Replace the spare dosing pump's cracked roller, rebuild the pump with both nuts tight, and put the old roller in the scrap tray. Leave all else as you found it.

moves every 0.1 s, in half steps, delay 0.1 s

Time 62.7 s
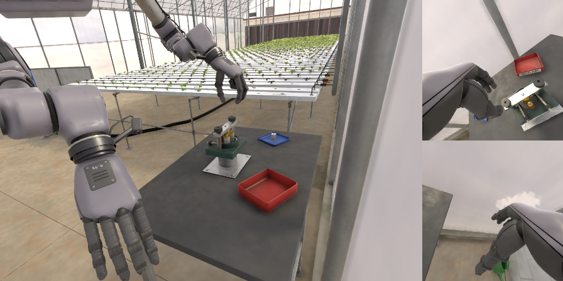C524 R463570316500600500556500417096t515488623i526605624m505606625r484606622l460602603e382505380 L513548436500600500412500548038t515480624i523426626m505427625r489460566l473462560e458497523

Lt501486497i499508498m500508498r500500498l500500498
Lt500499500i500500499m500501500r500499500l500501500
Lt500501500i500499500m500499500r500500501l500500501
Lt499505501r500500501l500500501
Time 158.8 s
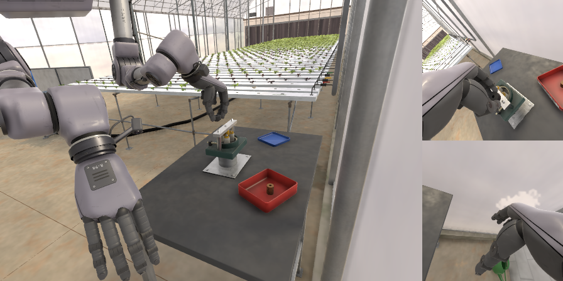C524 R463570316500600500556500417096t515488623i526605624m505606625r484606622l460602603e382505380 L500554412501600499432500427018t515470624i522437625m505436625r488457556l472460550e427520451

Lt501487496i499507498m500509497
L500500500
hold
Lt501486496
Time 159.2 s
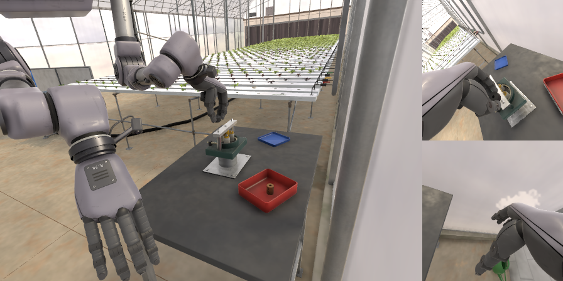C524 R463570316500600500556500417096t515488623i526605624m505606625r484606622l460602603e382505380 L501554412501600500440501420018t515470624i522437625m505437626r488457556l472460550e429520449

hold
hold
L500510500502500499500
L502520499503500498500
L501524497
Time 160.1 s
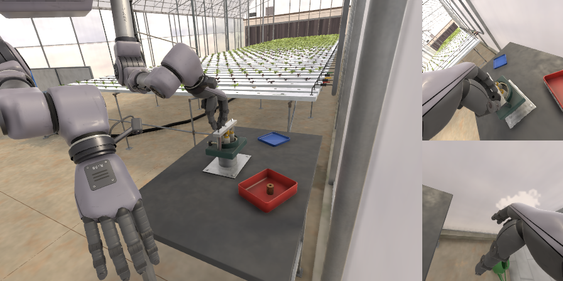C524 R463570316500600500556500417096t515488623i526605624m505606625r484606622l460602603e382505380 L501561412501600502440502420018t515471624i522438625m505437626r488457556l472460550e429520450

L500510500
L500508500
hold
Lt501485496i499508498m500509496
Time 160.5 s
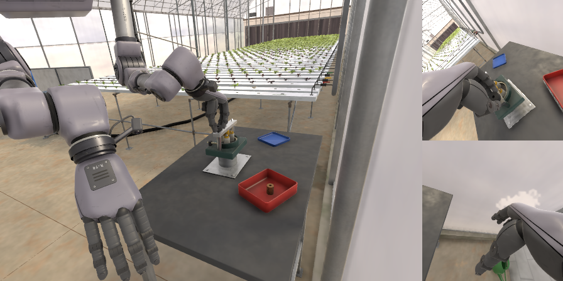C524 R463570316500600500556500417096t515488623i526605624m505606625r484606622l460602603e382505380 L501562412501600502440502420018t515471624i522438625m505437625r488457556l472460550e429520450

Lt501486496i500507498m500508496
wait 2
L498500501498546501500
L498500501496592505500
L497500502498612504500
L498500501498612501500t500484495i499509497m500509496
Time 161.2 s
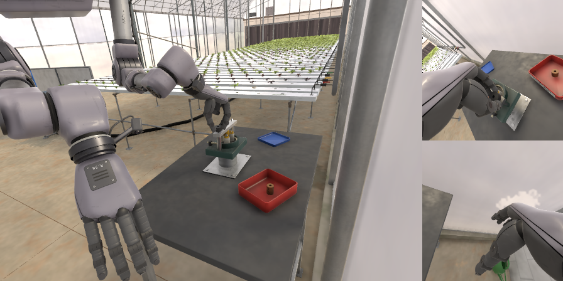C524 R463571316500600500556500417096t515488623i526605624m505606625r484606622l460602603e382505380 L501562412499600500412499453018t516471624i522437625m505437625r488457556l472460550e424521457

L496498500499612498500t500482494m500510496
L497494502499604498500t500480494i499510497m500511496
L498494501499566498500
L498494501497524499500i499511496m500512495
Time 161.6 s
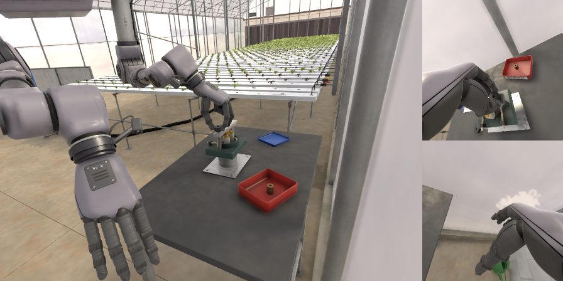C524 R463570316500600500556500417096t515488623i526605624m505606625r484606622l460602603e382505380 L500562412500600501404500527018t515470624i522437625m505436625r488457556l472460550e421522476

hold
L500496500
L500496500500500500500
hold
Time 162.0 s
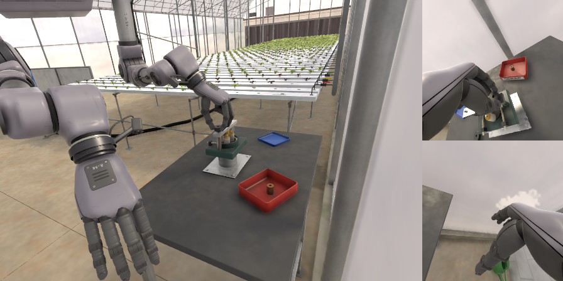C524 R463570316500600500556500417096t515488623i526605624m505606625r484606622l460602603e382505380 L500562412500600500405500532018t515469624i522437625m505436626r488457556l472460550e422521479

hold
L503498501t500491497i500506498m500507497
L506498499t501500500i500501500m500501500
L507500500t500501500i500499500m500499500
L509502499i500498500m500498500
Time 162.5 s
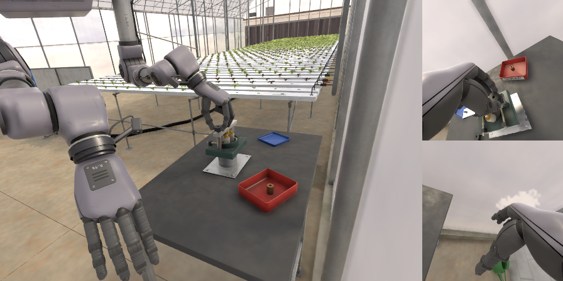C524 R463570316500600500556500417096t515488623i526605624m505606625r484606622l460602603e382505380 L501562412500600500405500532020t515472625i522437625m505436626r488457556l472460550e422521479

L509502499t499499499i500498500
L510504501i500498500m500498500
L519504512t499500499i500495500m500495500
L530502519t499502499i501493500m500493500r500502505l500501504
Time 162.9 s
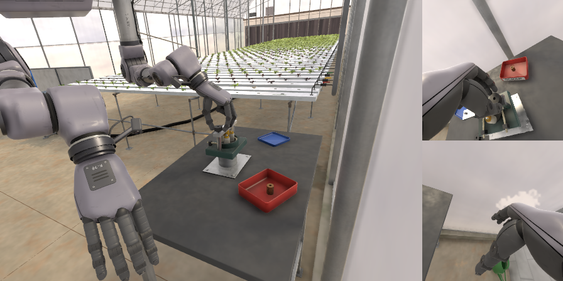C524 R463570316500600500556500417096t515488623i526605624m505606625r484606622l460602603e382505380 L502563412500600499405500532027t515477625i522435625m505434625r488457556l472460550e424521480

L542502512r500501505l501503505
L543500493m500497500r500501505l501502506
L530498473r500501506l500501505
L513500462t503496500l500500504
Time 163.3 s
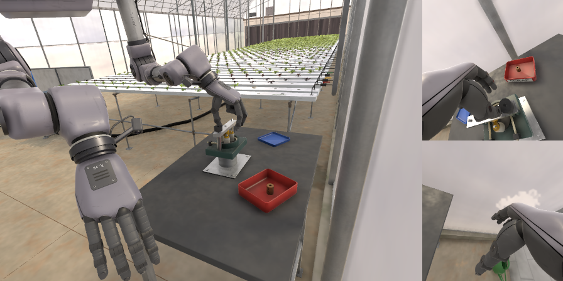C524 R463570316500600500556500417096t515488623i526605624m505606625r484606622l460602603e382505380 L510563413500600500405500532039t512482624i523428625m505428625r488459561l473462556e432521483

L491500461t505495500r500501504
L471500466t508497501
L455504487t507502501
L454506509t504507502
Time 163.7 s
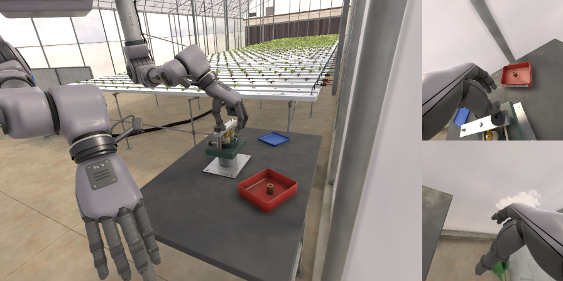C524 R464570316500600500556500417096t515488623i526605624m505606625r484606622l460602603e382505380 L508562406500600499405501532028t516471623i523428625m505428625r489460566l473462559e431522475

L467506527t501509502
L486506536t498510502
L511502538t497507501
L526500529
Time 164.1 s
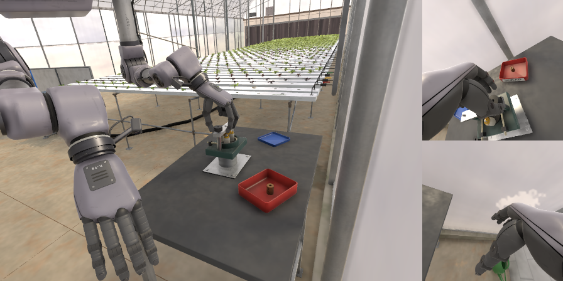C524 R463570316500600500556500417096t515488623i526605624m505606625r484606622l460602603e382505380 L502563411500600500405500531037t519480625i523428625m505428625r489460566l473462559e424522478

L537500511t497500499
L540500493t497497499
L530498475t498495499
L515498463t501491499
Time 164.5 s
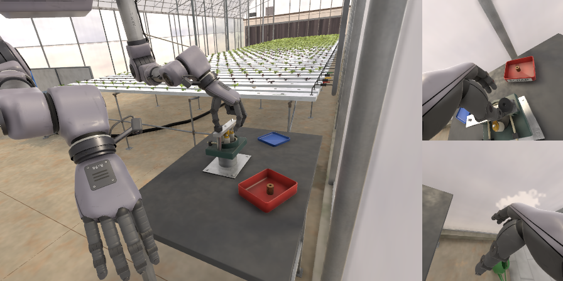C524 R463571316500600500556500417096t515488623i526605624m505606625r484606622l460602603e382505380 L510563413500600500405500532044t512487625i523428625m505428625r489460566l473462559e432521483

L492498458t504489499
L471498463t508491500
L455500478t511495501
L450504502t510504502
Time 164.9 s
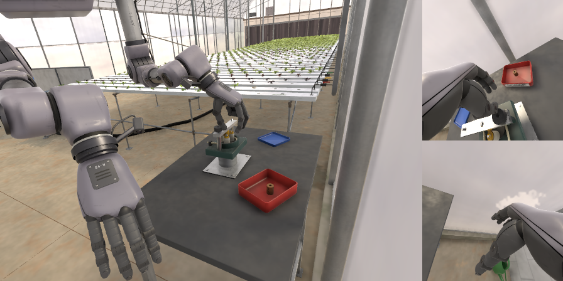C524 R464570316500600500556500417096t515488623i526605624m505606625r484606622l460602603e382505380 L508562406501600500405501532026t512469622i523428625m505428625r489460566l473462559e431522476

L465506528t505508502
L487504538t501510502
L510502536t498509501
L524502532t496507501
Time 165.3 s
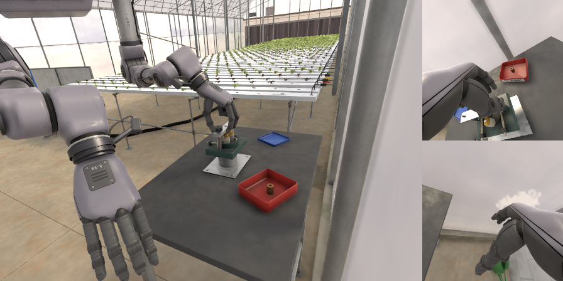C524 R463570316500600500556500417096t515488623i526605624m505606625r484606622l460602603e382505380 L503563410500600499405500532031t523474624i523428625m505428625r489460566l473462559e424522478

L538502517t495502500
L542500496t494497499
L531498474t495493499
L514500461t498489499
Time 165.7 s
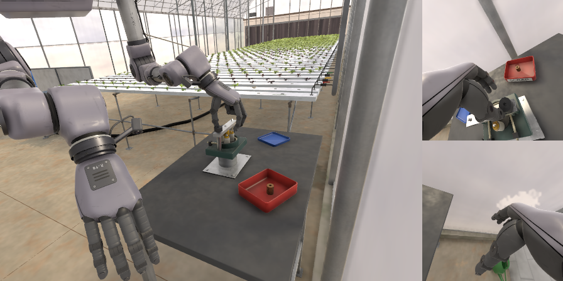C524 R463571317500600500556500417096t515488623i526605624m505606625r484606622l460602603e382505380 L510563413500600500405500532045t513489625i523428625m505428625r489460566l473462559e432521483

L492498458t503487499
L471500463t507489500
L455500478t510495500
L451504503t508504502
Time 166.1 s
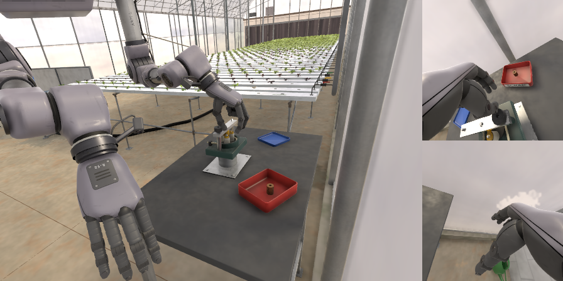C524 R464570317500600500556500417096t515488623i526605624m505606625r484606622l460602603e382505380 L509563407501600500405501532027t510470622i523428625m505428625r489460566l473462559e431522476

L465506528t505508502
L487506538t501512503
L508504537t498512502
L525504534t495510501
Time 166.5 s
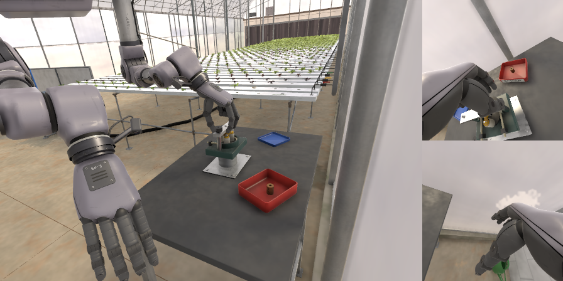C524 R463570316500600500556500417096t515488623i526605624m505606625r484606622l460602603e382505380 L503563410500600499405500531032t524475624i523428625m505428625r489460566l473462559e424522478

L539502519t494504500
L542500496t494498499
L531498474t494493499
L513498462t497489499
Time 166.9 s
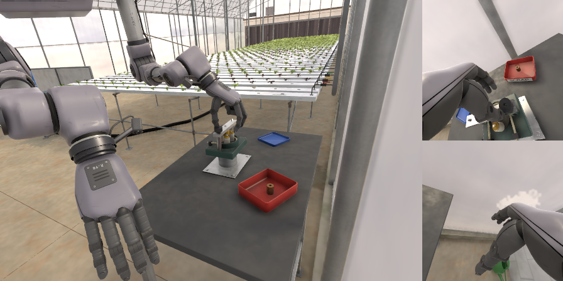C524 R463571317500600500556500417096t515488623i526605624m505606625r484606622l460602603e382505380 L509564414500600500405500531047t515490625i523428625m505428625r489460566l473462559e432521483

L492498458t502487499
L473498462t507488500
L456500480t510494501
L449506505t509503502
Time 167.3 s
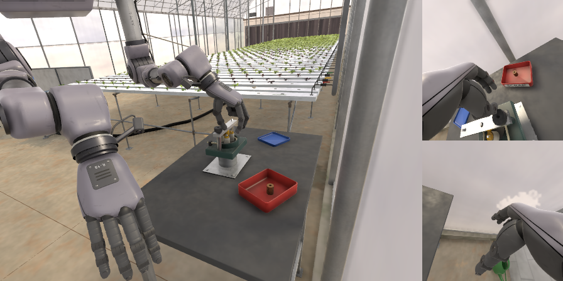C524 R464570316500600500556500417096t515488623i526605624m505606625r484606622l460602603e382505380 L508562406501600500405501532026t510469622i523428625m505428625r489460566l473462559e431522476

L462508527t506508502
L482506536t502513503
L488502530t498514502
L486502520t495512502
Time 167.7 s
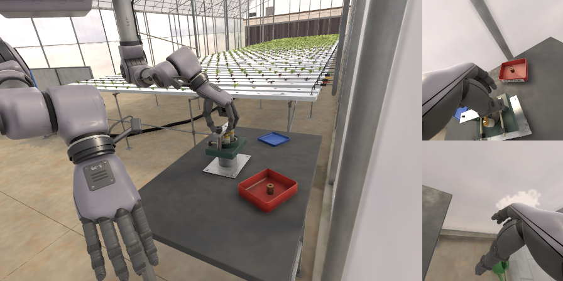C524 R463570316500600500556500417096t515488623i526605624m505606625r484606622l460602603e382505380 L502563410500600499405500531031t523474624i523428625m505428625r489460566l473462559e424522478

L489500509t494507500
Lt496500500
Lt497497499
hold
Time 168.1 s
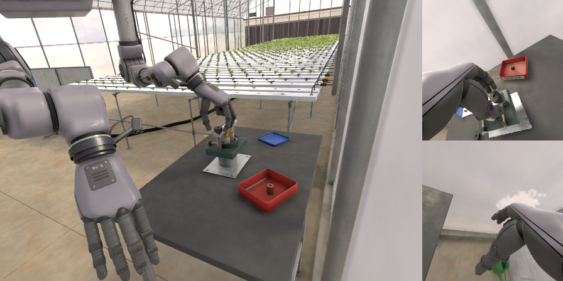C524 R463570316500600500556500417096t515488623i526605624m505606625r484606622l460602603e382505380 L500563412500600500405500531039t515482625i523428625m505428625r489460566l473462559e422521480

Lt500497500m500501500
L499500498500498500500t500496500i500502500m500502500
L500500500500494500500t500499500i500501500m500501500
L500502500500492500500
L500502500500484500500i500499500
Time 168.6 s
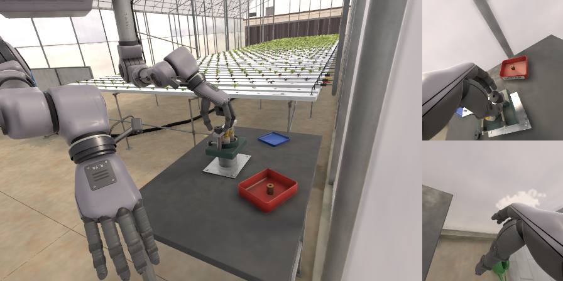C524 R463570316500600500556500417096t515488623i526605624m505606625r484606622l460602603e382505380 L500563412500600500405500530033t515477624i523429625m505429625r489460566l473462559e422521479

L500500500501448502500
L500500500501412502500
L500500496500392500500
L499500498502390499500
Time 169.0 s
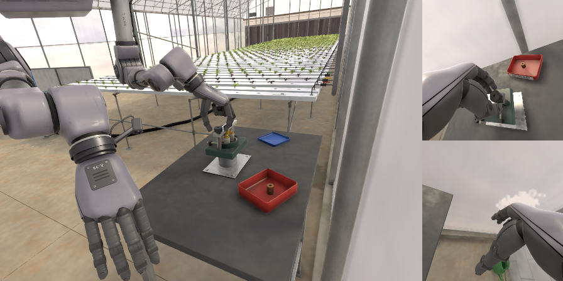C524 R463570316500600500556500417096t515488623i526605624m505606625r484606622l460602603e382505380 L500563412499600500400499494034t515478624i523428625m505429625r489460566l473462559e420522470

L500498500502390499500
L502498499502396499500
L502498499502434499500
L501498502503474501500
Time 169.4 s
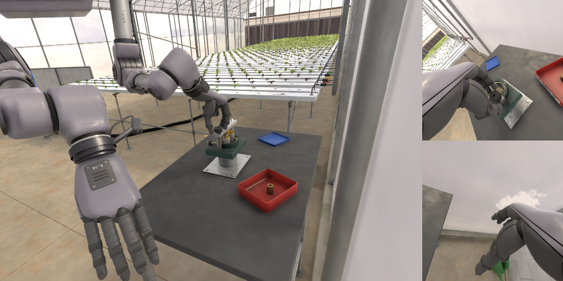C524 R463570316500600500556500417096t515488623i526605624m505606625r484606622l460602603e382505380 L500563412500600499434500425034t515478624i523428625m505429625r489460566l473462559e427521453

hold
hold
Lt500498500i500501500m500502500
L500500500500498500500t500495500i500505500m500506500
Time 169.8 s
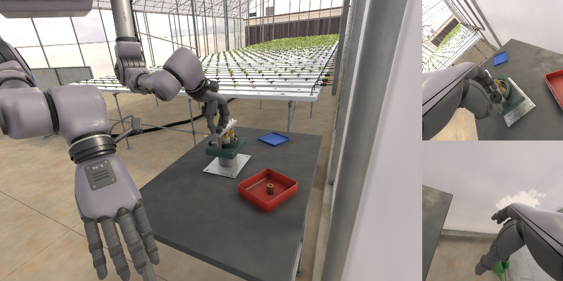C524 R463570316500600500556500417096t515488623i526605624m505606625r484606622l460602603e382505380 L500563412500600500443500418034t515478624i523428625m505429625r489460566l473462559e430520451

Lt500492500i499508500
Lt500491500i499510500m500506500
Lt500496500i500505500m500506500
L500500500500508500500t501496499i500502499m500502499
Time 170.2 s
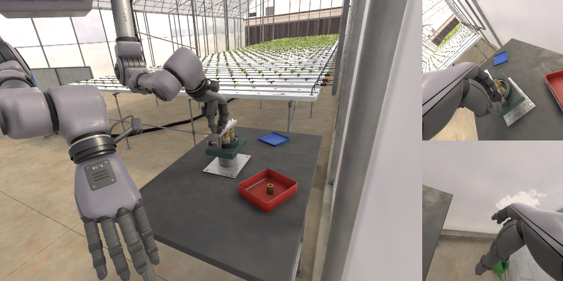C524 R463570316500600500556500417096t515488623i526605624m505606625r484606622l460602603e382505380 L500563412500600500443500418022t515472625i522435626m505435626r489460566l473462559e430520450

L500502500498544501500t502485495i499507497m500506497r500500498l500500499
L500502500498582501500t503475491i499512496m500510495r500500497l500500497
L498500501500602500500
L500500500499604498500t502475491i499513496m500510496r500500497
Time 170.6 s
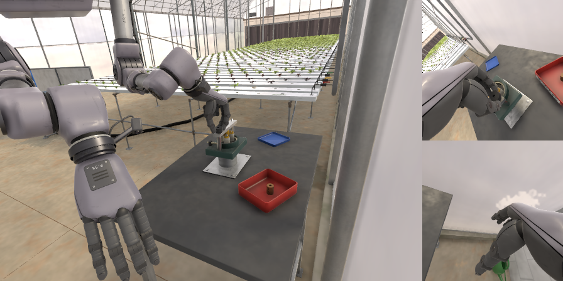C524 R463570316500600500556500417096t515488623i526605624m505606625r484606622l460602603e382505380 L500563412499600500421499439019t515470624i522436625m505438625r489460564l473462558e425521456

L502500499499606498500i499514495m500510495r500500497l500500498
L502500499499604498500l500500498
L500500500499602498500t502475490r500500497l500500498
L500500500500604500500m500510496l500499498
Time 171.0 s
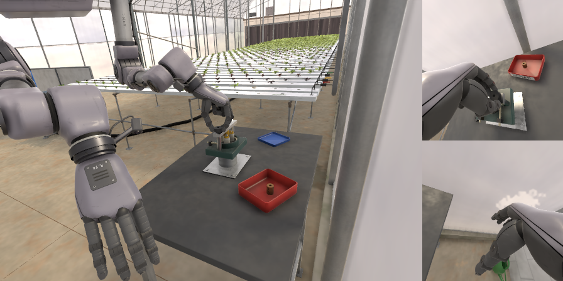C524 R463571316500600500556500417096t515488623i526605624m505606625r484606622l460602603e382505380 L500563412500600500401500510018t515470624i522436625m505438624r489460561l473462555e420522474

L500500500500602500500
L499500498498602501500r500499498l500499498
L499500498498604501500
L499500498499606503500
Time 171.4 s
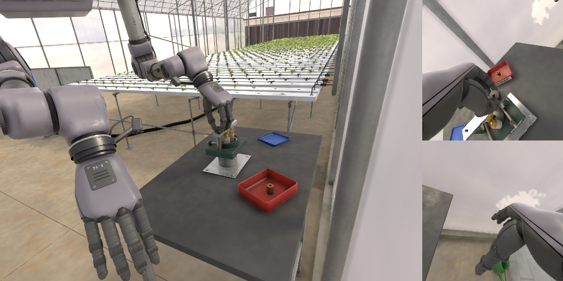C524 R463570316500600500556500417096t515488623i526605624m505606625r484606622l460602603e382505380 L501563412501600501435500576018t514469624i522436625m505438625r489460558l473461553e434519494

L499500498499602503500t503478492i499513496m500509496r500499499l500499499
L499500498499604503500t504476491i499514496m500511496r500499499
L497500499499604503500r500499499
L496500498499602503500t501483494i499511497m500506497r500499499l500499499
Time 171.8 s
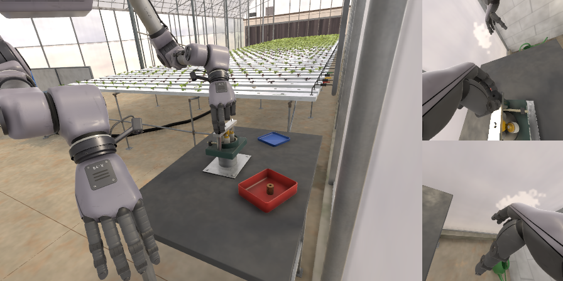C524 R463570316500600500556500417096t515488623i526605624m505606625r484606622l460602603e382505380 L501563412501600500507499600017t515469624i522436625m505438624r488458557l472461551e459510502

L496500500501606502500t500483495m500505498r500499499
L496500500501606502500t499481493i499512496m500506497
L496500500501604502500t500482494i499511496m500506497
L496500500501598502500
